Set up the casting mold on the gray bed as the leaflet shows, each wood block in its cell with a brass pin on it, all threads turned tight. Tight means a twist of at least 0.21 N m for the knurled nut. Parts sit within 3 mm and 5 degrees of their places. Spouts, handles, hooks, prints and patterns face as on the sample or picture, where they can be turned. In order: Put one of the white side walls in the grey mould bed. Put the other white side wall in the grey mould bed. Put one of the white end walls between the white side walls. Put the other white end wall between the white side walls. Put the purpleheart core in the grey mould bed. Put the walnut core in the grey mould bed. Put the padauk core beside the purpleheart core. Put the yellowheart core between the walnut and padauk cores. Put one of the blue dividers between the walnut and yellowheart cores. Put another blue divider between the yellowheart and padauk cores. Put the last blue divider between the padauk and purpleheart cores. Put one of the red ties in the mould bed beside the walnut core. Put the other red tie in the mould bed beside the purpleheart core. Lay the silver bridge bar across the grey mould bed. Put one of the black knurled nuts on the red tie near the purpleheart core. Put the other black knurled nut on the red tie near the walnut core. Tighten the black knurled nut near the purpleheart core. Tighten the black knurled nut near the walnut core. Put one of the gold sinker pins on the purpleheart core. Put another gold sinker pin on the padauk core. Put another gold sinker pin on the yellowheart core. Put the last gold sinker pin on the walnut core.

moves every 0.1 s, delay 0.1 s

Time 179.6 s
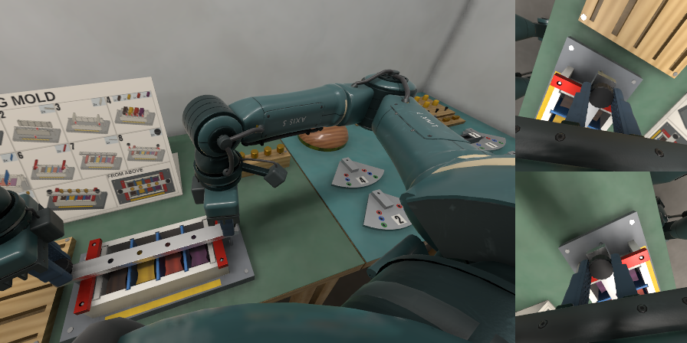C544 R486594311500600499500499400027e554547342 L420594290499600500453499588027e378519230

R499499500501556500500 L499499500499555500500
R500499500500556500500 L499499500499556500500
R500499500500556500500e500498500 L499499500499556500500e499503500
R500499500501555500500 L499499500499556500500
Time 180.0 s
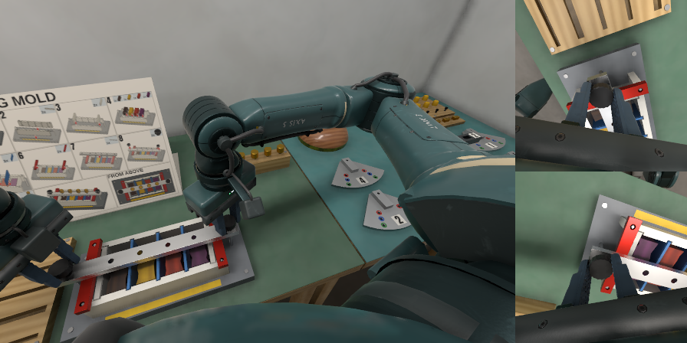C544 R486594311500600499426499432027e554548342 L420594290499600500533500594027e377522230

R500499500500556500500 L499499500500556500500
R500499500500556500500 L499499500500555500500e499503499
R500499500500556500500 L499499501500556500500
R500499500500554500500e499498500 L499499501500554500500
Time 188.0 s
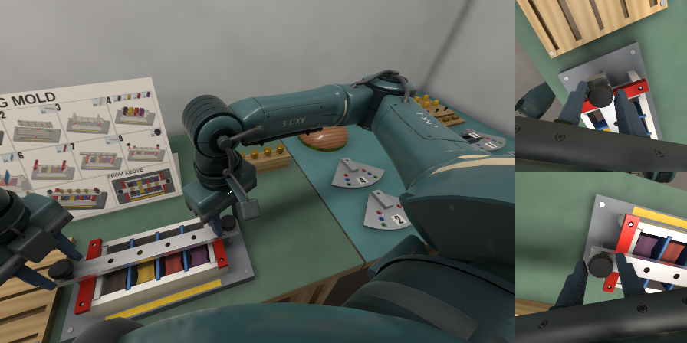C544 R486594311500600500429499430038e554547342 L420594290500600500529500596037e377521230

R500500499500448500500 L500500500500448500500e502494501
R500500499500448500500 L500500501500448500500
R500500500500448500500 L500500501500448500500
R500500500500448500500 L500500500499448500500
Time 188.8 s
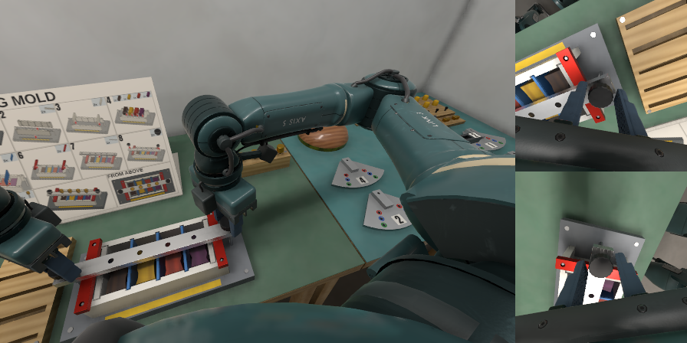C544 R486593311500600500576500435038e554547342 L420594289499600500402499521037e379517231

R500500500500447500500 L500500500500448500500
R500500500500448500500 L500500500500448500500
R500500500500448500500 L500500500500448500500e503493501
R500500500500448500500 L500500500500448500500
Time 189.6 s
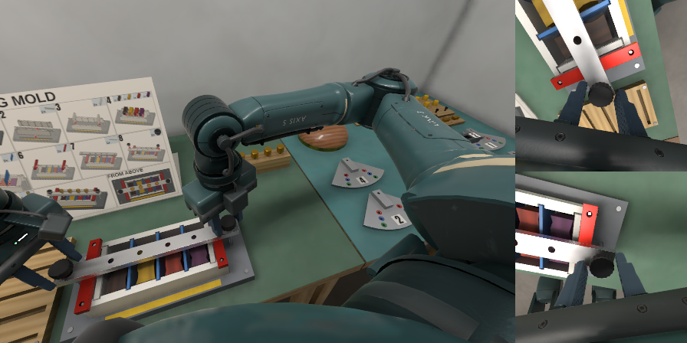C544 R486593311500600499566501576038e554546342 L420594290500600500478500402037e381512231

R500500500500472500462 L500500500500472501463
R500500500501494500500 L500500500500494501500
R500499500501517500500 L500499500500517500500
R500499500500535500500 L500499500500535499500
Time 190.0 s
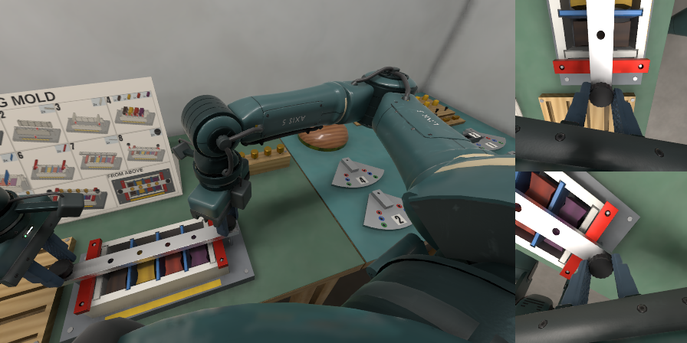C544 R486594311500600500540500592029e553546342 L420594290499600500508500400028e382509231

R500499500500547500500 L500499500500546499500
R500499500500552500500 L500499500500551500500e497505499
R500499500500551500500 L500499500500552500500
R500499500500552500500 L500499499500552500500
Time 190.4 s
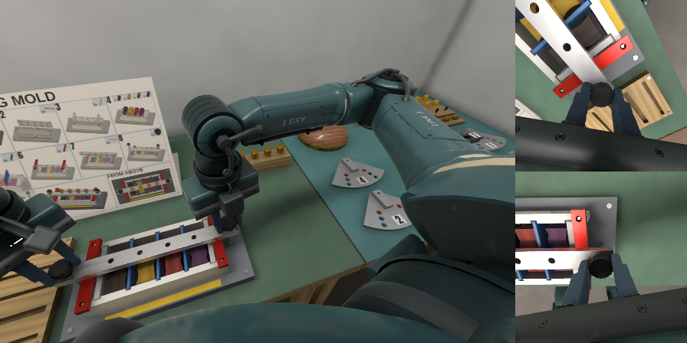C544 R486594311500600500591500542028e554546342 L420594290500600499440499420027e381512231

R500499500500552500500e500498500 L500499499500552500500
R500499500500552500500 L500499499500552500500
R500499500500552500500 L500499499500552499500e498504499
R500499500500552500500 L500499499500552499500
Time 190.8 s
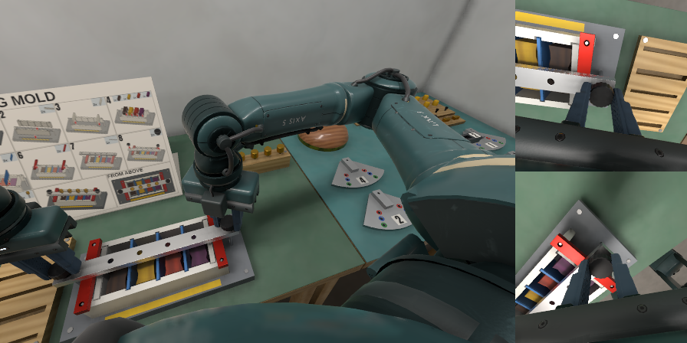C544 R486594311500600499594500467028e554546342 L420594290499600499401499484027e380516231

R500499500501553500500 L500499499500552499500
R500499500501553500500 L499499499500552499500
R500499500500553500500 L499499499500552499500e498503497
R500499500500553500500 L499499499500552499500
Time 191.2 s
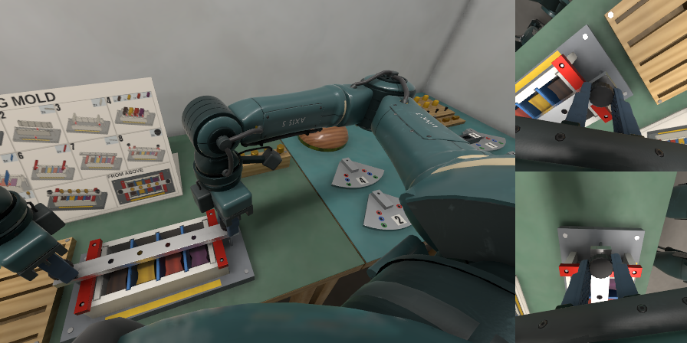C544 R486594311500600499554499416028e553547342 L420594290499600500413499549027e379518231

R500499500501553500500e499498500 L499499499500551500500
R499499500501545500500 L499499499500542500500
R500499500500533500500 L499499500499531500500
R500499500500526500500 L498499500499524500500
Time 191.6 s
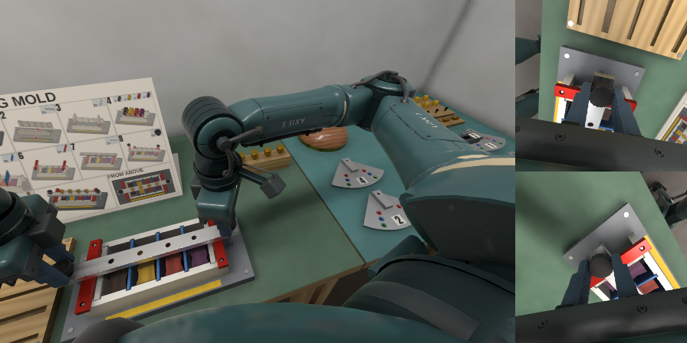C544 R486594311500600500481500402028e553547342 L420594290499600500471500596027e378520230

R500499500500523500500 L498499500500522500500
R500500499500527500500 L498499500500526500500
R500500500500534500500 L498499500500532500500
R500500500500537500500e500497500 L499499500500535500500e500499499
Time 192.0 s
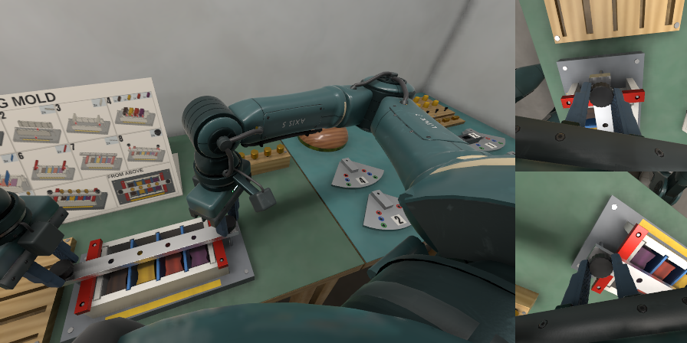C544 R486594311500600500448500415028e553548342 L420594290500600500507500600027e377522230

R499500500500537500500 L499499500500536501500
R500500500500538500500 L499499500500537501500
R500500499500536500500 L499499500500535500500
R500500499500530500500 L499499500500529500500
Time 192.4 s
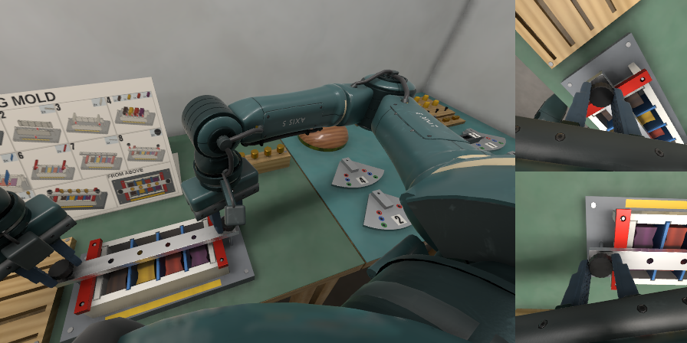C544 R486594311500600500412500452028e553547342 L420594289500600500555500583028e377522230

R500500500500522500500 L499499501500522500500
R500500500500514500500 L499499501500514500500
hold
hold
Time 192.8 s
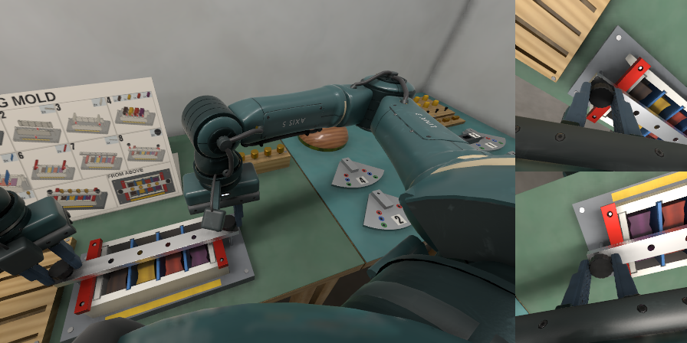C544 R486594311500600500403500474028e553547342 L420594290500600500573500568028e377523230

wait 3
R500501500
hold
hold
R500501500500502500514 L500499500501501500514
hold
L500499500500501500500
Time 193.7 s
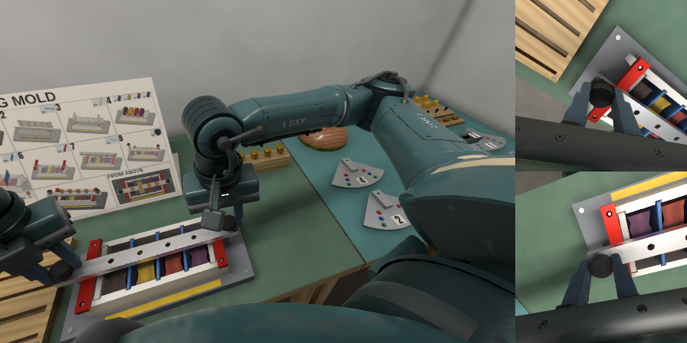C544 R486594311500600500403500476028e553547342 L420594290500600500574500567030e377523230

hold
hold
hold
hold
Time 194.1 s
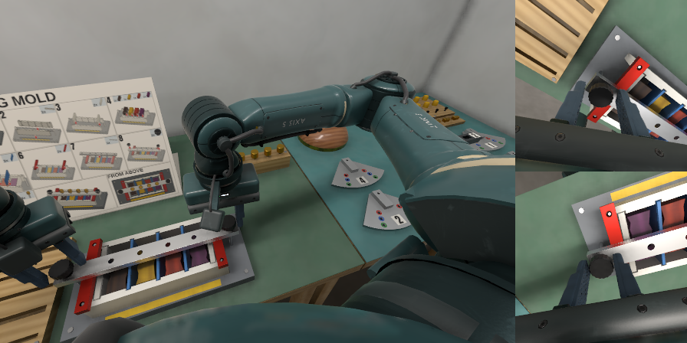C544 R486594311500600500403500477037e553547342 L420594290500600500575500566042e377523230

hold
hold
hold
R500492500 L500493500
R500485501 L499484499
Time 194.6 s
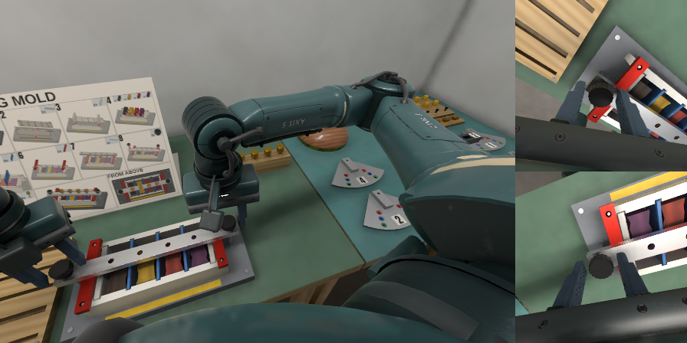C544 R486594311500600500403500477042e553547342 L420594290500600500575500566042e377523230

R500479506500497500500 L497471497e501485491
R500477513500493500500 L495460493
R501486527500485500500 L488455483
R502496542500478500500 L480454472
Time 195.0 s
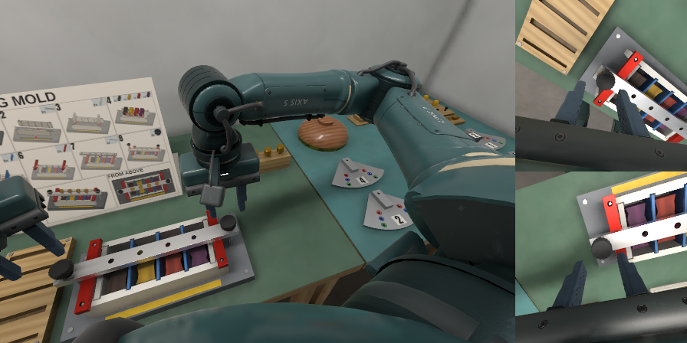C544 R486585315500600500405500470042e554544342 L418580287500600500575500566042e377518226

R503503554500472499500 L474461463
R503505560500467499500 L471470458e495502447
R503505563500465499500 L468475455e497508445
R503505563500466500500 L468478454e500513448
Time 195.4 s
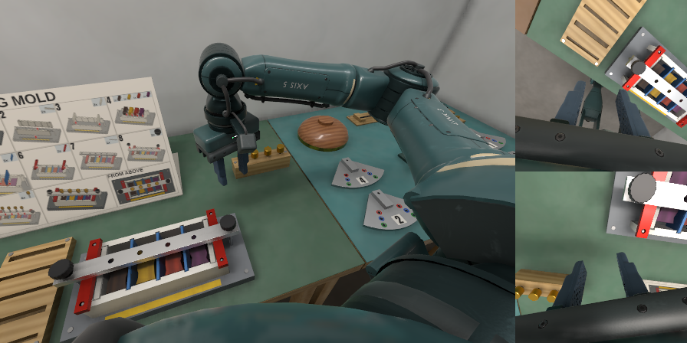C544 R487586339500600500426500432042e560544341 L406563271500600501575500566042e375516206

R502505562500466500500 L471485458
R502506559500468500500 L476493465
R501509548501474500500 L484502478
R501513535501481500500 L492508489
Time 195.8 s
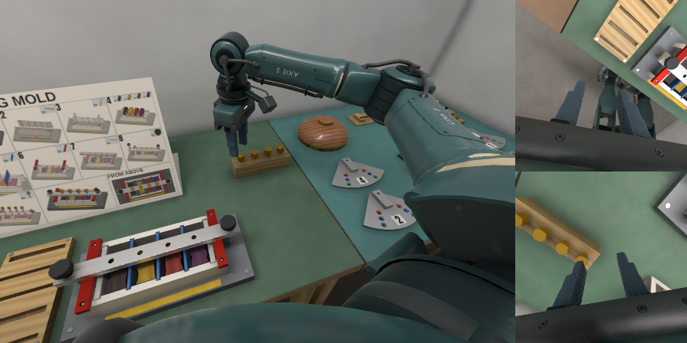C544 R489588365500600499466499406042e559544342 L395558254500600501575499566042e375523186

R501517520501488500500 L497507496
R500516507
R500509501
R500503500500500500500
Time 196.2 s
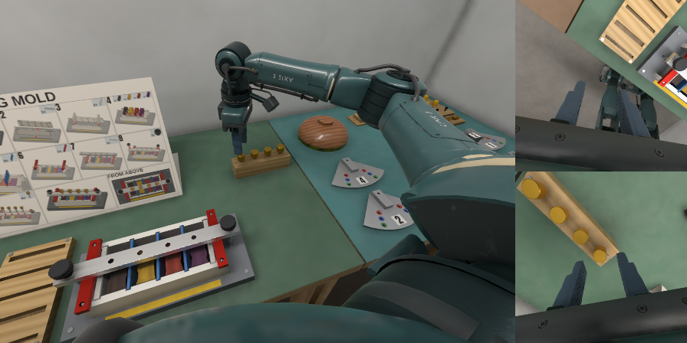C544 R489594372500600500480500402042e557546342 L394560252500600500575500566042e375526182

hold
hold
R499505500
R498511501
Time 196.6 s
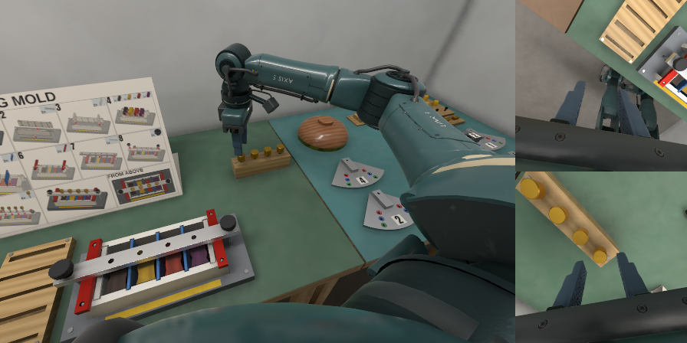C544 R489594372500600500480500402042e557546342 L394560253500600500575500566042e375526183

R499518501500501501500
R499522501
R500520500 L500500500
R500514500
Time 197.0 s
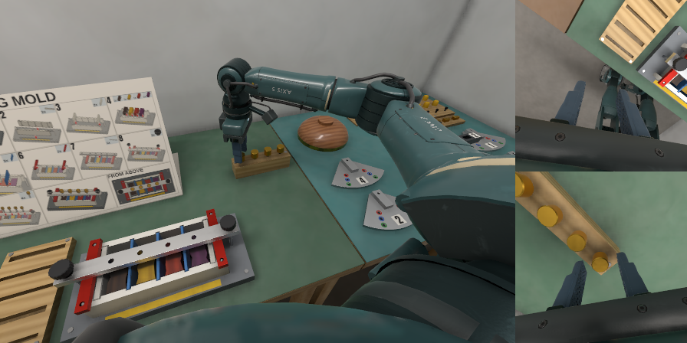C544 R488603373500600500479500402042e557549342 L394560253500600500575500566042e375526183

R500507500
hold
hold
R500500500500500500460
R500500500500500500460
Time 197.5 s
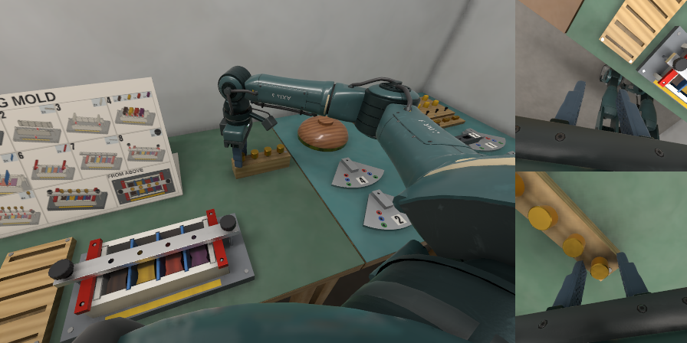C544 R489605373499600500479500402042e557551341 L394560253500600500575500566042e375526183

R500500500500500500460
R500499500500500500467
hold
hold
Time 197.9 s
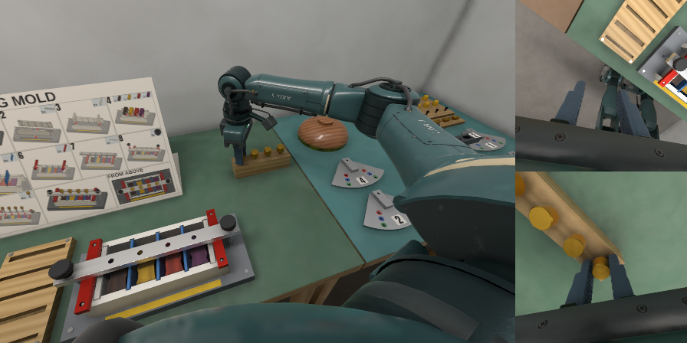C544 R489605373499600500479500402021e557551341 L394560253500600500575500566042e375526183

hold
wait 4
R500493500
R500485500
R500472500
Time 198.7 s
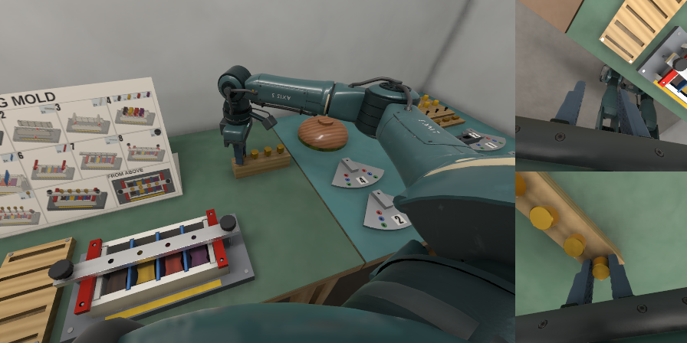C544 R489605373500600500479500402021e557550341 L394560252500600500575500566042e375526182

R499462499
R498460495500499500500
R497466489500497500500
R493477475500494500500e502489500
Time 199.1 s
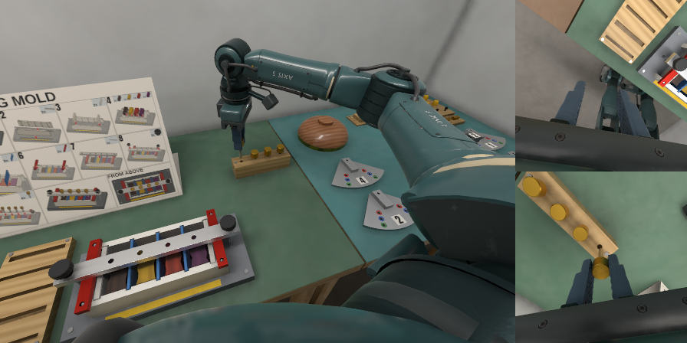C544 R488590372499600500479500402021e556545342 L394560253500600500575500566042e375526183

R490487461500491500500e502493500
R487491450500489499500
R485492444500488499500
R484491443500487500500
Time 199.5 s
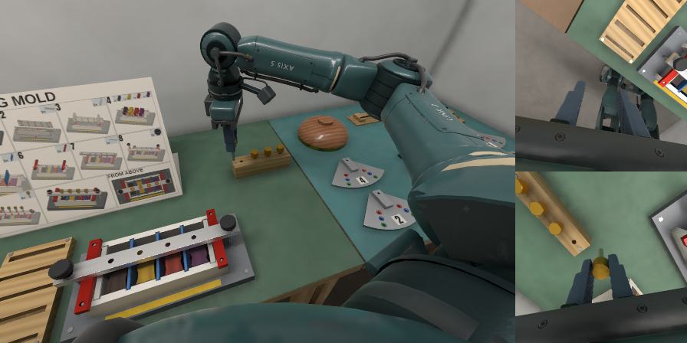C544 R485583359499600501489500401021e556542342 L394560252500600500575500566042e375526183

R484492443499487500500
R484491442499487500500
R484491443499487500500e474484500
R484492444500487500500e472480500 Le500500499
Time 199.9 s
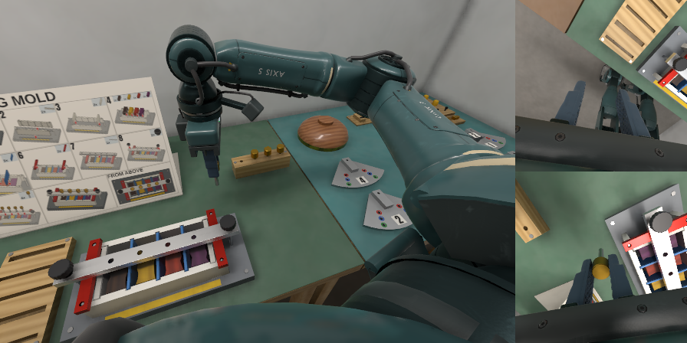C544 R477579332500600501511501401021e549540343 L394560253500600500575500566042e375526183

R486494449500489500500
R489500459499491500500
R492507471499493500500
R495511485
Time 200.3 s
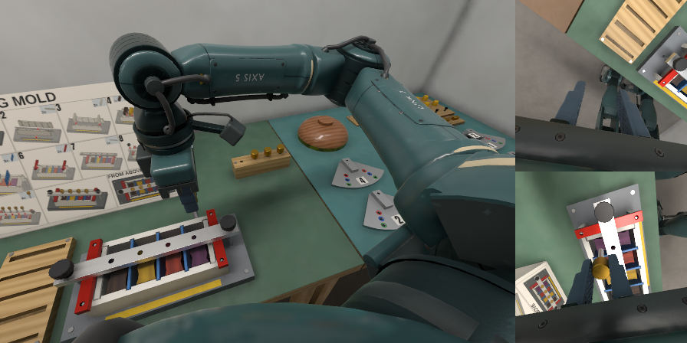C544 R472577312500600501526501404021e537535342 L394560253500600500575500566042e375526183

R498513495
R500509499
hold
hold
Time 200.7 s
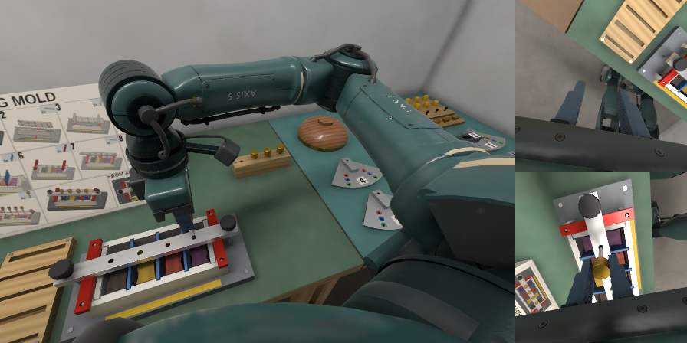C544 R470582306500600500531500405021e534537342 L394560253500600500575500566042e375526183

hold
R498502501499500500500
R497504501
R499505501499499499500
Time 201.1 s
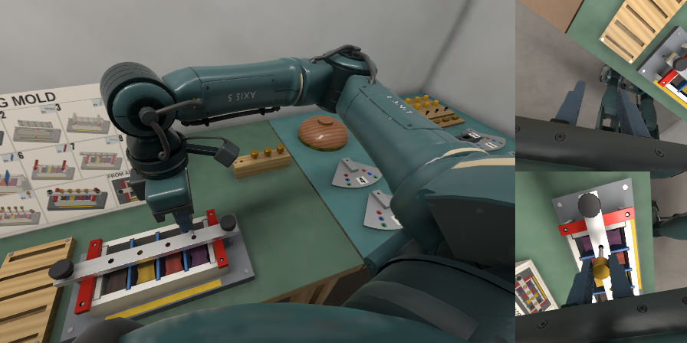C544 R470582306500600500530500405021e534538342 L394560253500600500575500566042e375526183

R501505500
R502505500500500500500
R502505500
R501506500
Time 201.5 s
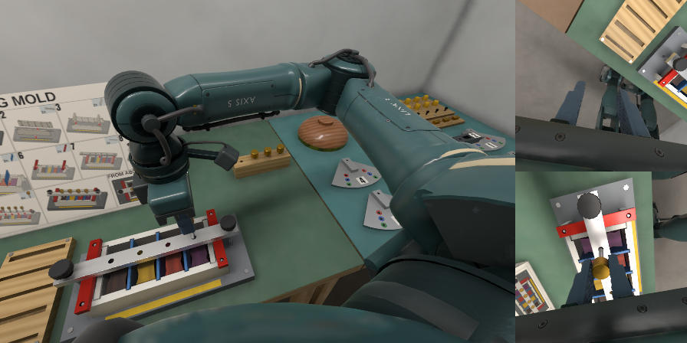C544 R470585306501600499531499405021e534539342 L394560253500600500575500566042e375526183

R500506500
R499503500
hold
R500500500
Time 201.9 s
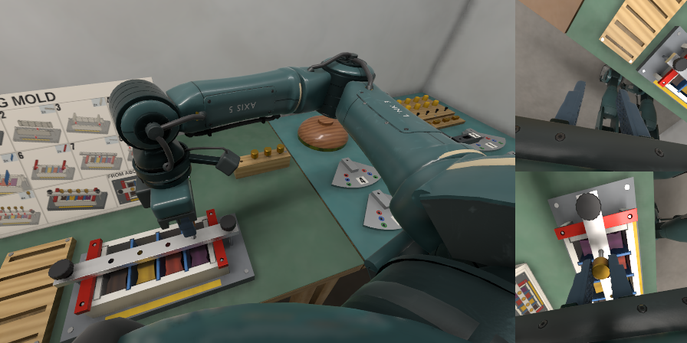C544 R470587306501600499531499405021e534540342 L394560253500600500575500566042e375526183

hold
R500501500
R500507500
R500514500
R500515500
